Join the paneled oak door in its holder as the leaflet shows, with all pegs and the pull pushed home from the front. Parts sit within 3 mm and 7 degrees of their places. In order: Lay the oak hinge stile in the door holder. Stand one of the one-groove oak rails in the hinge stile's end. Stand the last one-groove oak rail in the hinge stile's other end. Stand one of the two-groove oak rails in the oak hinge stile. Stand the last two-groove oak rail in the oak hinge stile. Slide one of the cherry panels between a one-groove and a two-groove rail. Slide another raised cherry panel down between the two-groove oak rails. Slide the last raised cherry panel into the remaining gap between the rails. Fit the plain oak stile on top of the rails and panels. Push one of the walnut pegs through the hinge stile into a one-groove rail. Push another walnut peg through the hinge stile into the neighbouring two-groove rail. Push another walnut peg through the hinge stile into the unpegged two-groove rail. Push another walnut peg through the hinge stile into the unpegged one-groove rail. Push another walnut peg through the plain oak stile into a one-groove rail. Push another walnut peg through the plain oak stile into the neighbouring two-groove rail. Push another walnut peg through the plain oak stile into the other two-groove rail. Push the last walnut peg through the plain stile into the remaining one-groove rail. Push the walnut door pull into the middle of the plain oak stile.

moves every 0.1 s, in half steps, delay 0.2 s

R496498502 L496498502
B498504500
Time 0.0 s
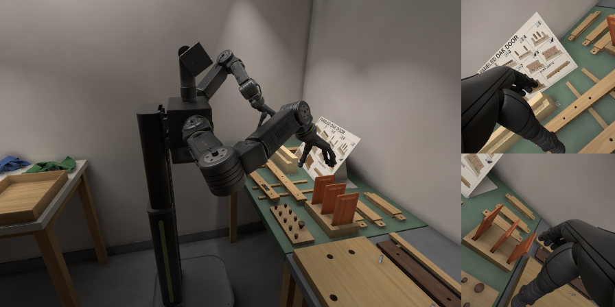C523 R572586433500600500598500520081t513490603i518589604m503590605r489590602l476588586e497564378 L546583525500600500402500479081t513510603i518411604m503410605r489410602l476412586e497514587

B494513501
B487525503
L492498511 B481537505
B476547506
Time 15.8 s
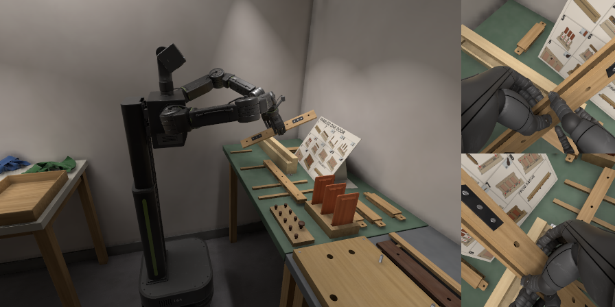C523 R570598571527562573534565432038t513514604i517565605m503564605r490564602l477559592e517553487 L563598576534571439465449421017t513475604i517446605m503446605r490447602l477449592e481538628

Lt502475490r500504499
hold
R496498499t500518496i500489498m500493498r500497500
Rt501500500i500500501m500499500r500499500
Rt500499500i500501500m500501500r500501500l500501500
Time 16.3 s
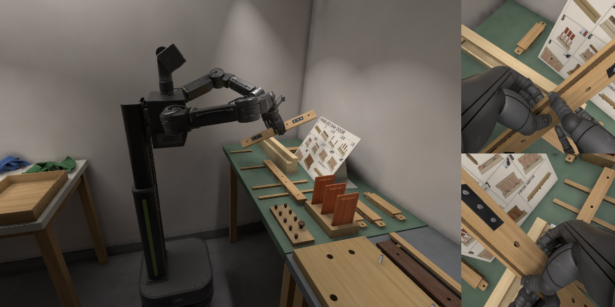C523 R570598571527562573534565432038t513514604i518565605m503564605r490564602l477559592e517553487 L563598576534571439465449421017t513475604i518446605m503446605r489447603l477449592e481538628

Rt500499500i500502500m500502500r500502500l500502500
Rt500499500m500502500r500503500l500503500
Rt500498500i500502500m500502500r500503500l500504500
Rt500492500i500508500m500508500r500508500l500513500
Rt500489500i500514499m500511500r500511500l500516499
Rt500492500i500509500m500508500r500508500
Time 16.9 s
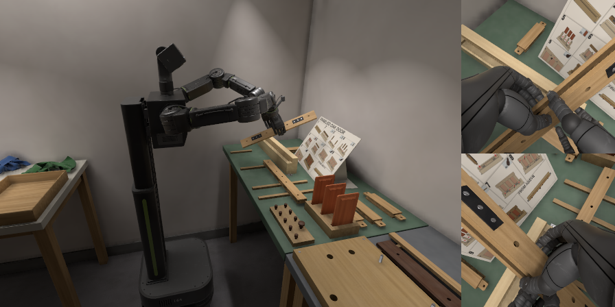C523 R570598571527562573534565432045t513511604i518569606m503568606r490568602l477562592e517553487 L563598576534571439465449421017t513475604i518446605m503446605r489447603l477449592e481538628

Ri500502500
Rl500502499 Lt502476490r501505498
hold
hold
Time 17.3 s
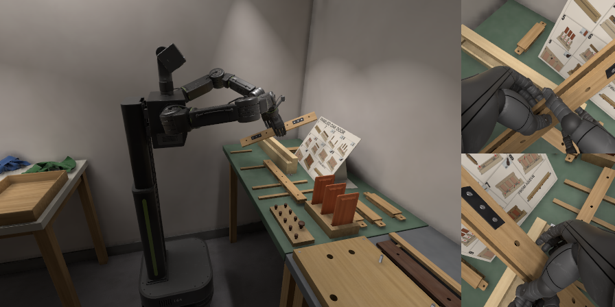C523 R570598571527562573534565432063t513502604i518578606m503577606r490577602l477577591e517553487 L563598576534572439466449421017t513475604i518446605m503446605r489447602l477449592e481538628

hold
hold
hold
hold
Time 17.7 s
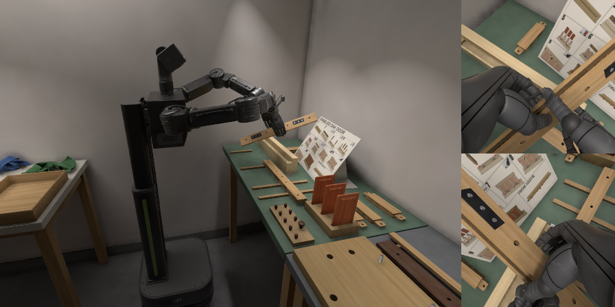C523 R570598571527562573534565432063t513501604i518577606m503577606r490577602l477578590e517553487 L563598576534572439466449421017t513475604i518446605m503446605r490448602l477449592e481538628

R497496498
R493490490
R488480479
R483470465e489472467
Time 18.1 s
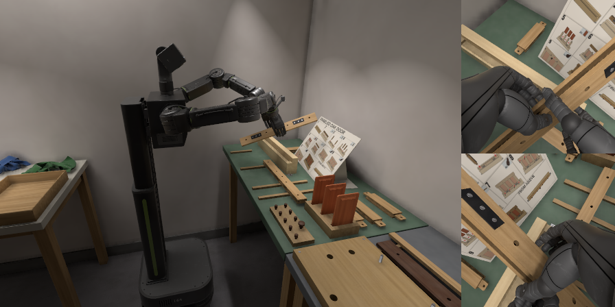C523 R570598570527562573534565432063t513501604i518577606m503577606r490577602l477578590e517553487 L563598576534572439466449421017t513475604i518446605m503446605r490448602l477449592e481538628

R478462456e485464459
R463452453e479452452 L496498502503502500500
R441446456e471442449 L497500508506508499500t500476490r500503499
R414438461e462430447 L500504517511516498500
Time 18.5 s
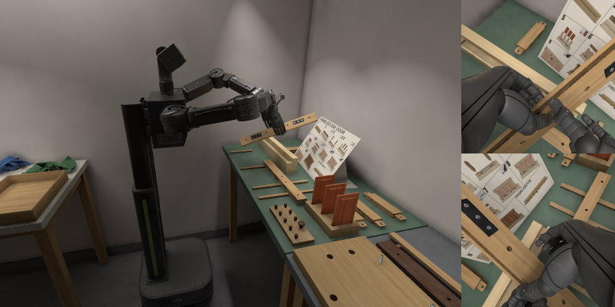C523 R568593565527562573535565432063t513501604i518577606m503577606r490577602l477578590e515548480 L563598576534572439465449421017t513475604i518446605m503446605r490448602l477449592e481538628

R393434466e455422449 L500508530518526496500
R383432470e447418453 L501510538524532495500
R380434473e441416459 L502512541526536495500
R391442476e442424467 L502512541528538496500
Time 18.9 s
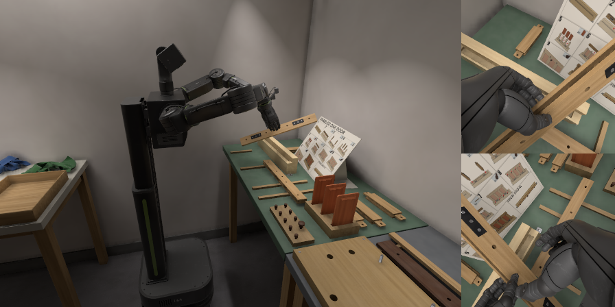C523 R555583558528562574535565432063t513501604i518577606m503577606r490577602l477578590e508535471 L564599579529576441457455422017t513475604i518446605m503446605r489447602l477449592e480539630

R410452480e452444474 L502514541528540496500
R436466485e469468482 L502514541528540496500
R463480493e486486489 L500514540528538496500
Re497496498 L500514540528538496500
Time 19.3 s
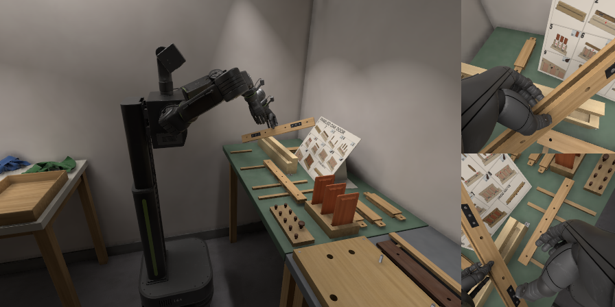C523 R537574554528562573535565432063t513501604i518577606m503577606r490577602l477578590e499525466 L564603586517585450437470428017t513475604i518446605m503446605r489447602l477449592e480540632

L500514540528538496500
L500514540528538496500
L501512538529538494500
L501512538528538496500
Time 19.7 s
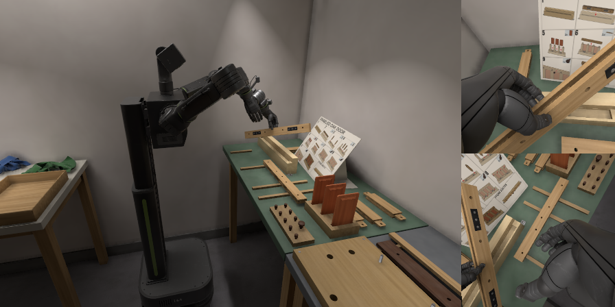C523 R535573554527562573534565432063t513501604i518577606m503577606r490577602l477578590e499524466 L564606593509592461422482440017t513475604i518446605m503446605r489447602l477449592e479542635

L500512537526538495500
L501512538526538495500e497508510
L500514540528538496500e494506511
L500514540529540494500e496504509
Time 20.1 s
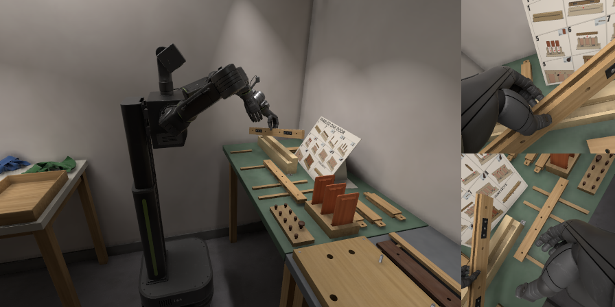C523 R535573554527562573534565432063t513501604i518577606m503577606r490577602l477578590e499524466 L565608599504596473412491454017t513475604i518446605m503446605r489447602l477449592e478543637

L499514539528538496500e496516515
L499518534525534496500e497526518
L503526530520528497500t500476490r501504498e501536516
L504530521514520498500
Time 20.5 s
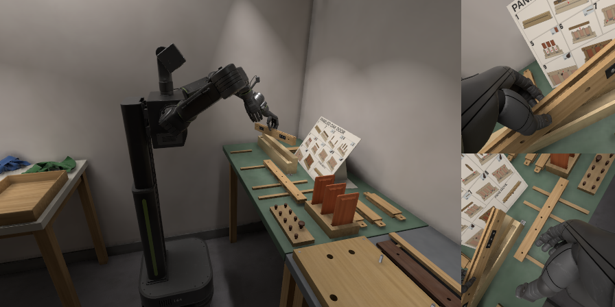C523 R535573554527562573534565432063t513501604i518577606m503577606r490577602l477578590e499524466 L565611606502599488403499474017t513475604i518446605m503446605r489447602l477449592e477545640

L506530512
L504522505504504498500
hold
L498502499
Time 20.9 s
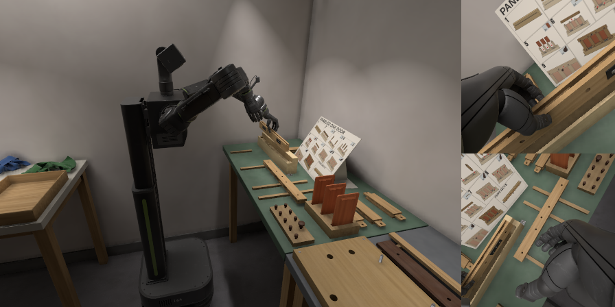C523 R535573554527563573534565432063t513501604i518577606m503577606r490577602l477578590e499524466 L566616610502600495401501485017t513475604i518446605m503446605r490447602l477449592e477549641

hold
hold
hold
hold
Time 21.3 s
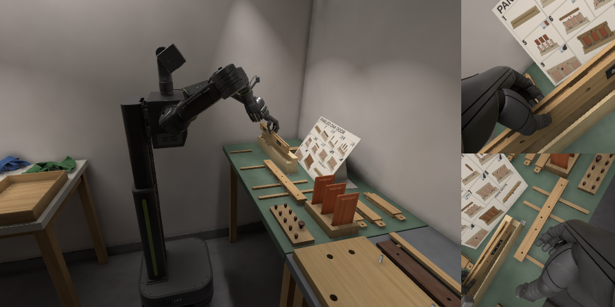C523 R535573554527562573534565432063t513501604i518577606m503577606r490577602l477578590e499524466 L567617610503600496401502485017t513475604i518446605m503446605r490447602l477449592e478550641

Lm501507497r500503499
L497494498
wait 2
L497496500
hold
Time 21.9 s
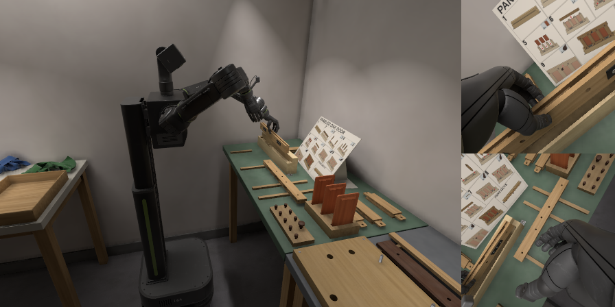C523 R535573554527562573534565432063t513501604i518577606m503577606r490577602l477578590e499524466 L567617610503600496401502485017t513475604i518446605m504446605r490447602l477449592e478549641

hold
L491500498497500500500
L487502498496498502500
L481506498494496501500
L480510500494496501500
L487516500
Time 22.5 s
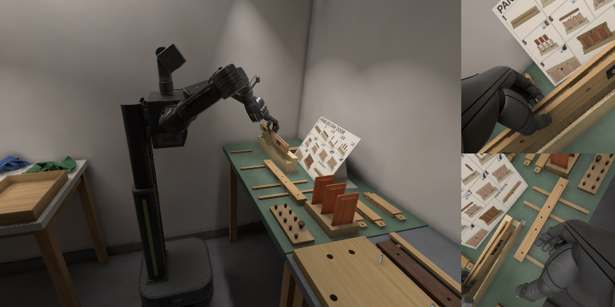C523 R535573554527562573534565432063t513501604i518577606m503577606r490577602l477578590e499524466 L566618610502600494401501484017t513475604i518446605m504446605r490447602l477449592e477550641

L497524500499498502500
L504528501
L507530500
L509530502
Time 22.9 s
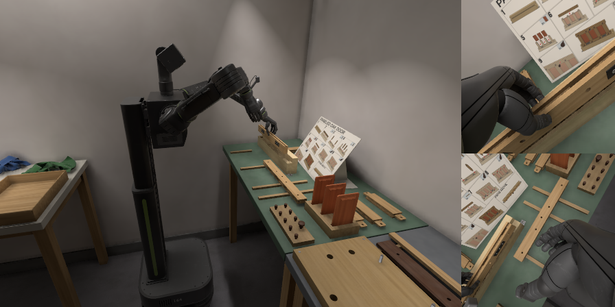C523 R535573554527562573534565432063t513501604i518577606m503577606r490577602l477578590e499524466 L565621610502600493402501483017t513475604i518446605m504446605r490447602l477449592e477552642

L508530503
L506528502
L506524502
hold
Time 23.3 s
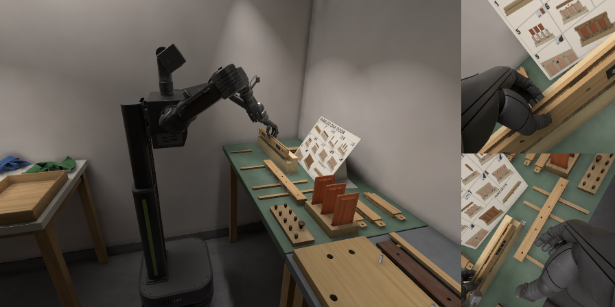C523 R535573554527563573534565432063t513501604i518577606m503577606r490577602l477578590e499524466 L566627610501600493402500482017t513475604i518446605m504446605r490447602l477449592e479555641

hold
L498500499
hold
hold
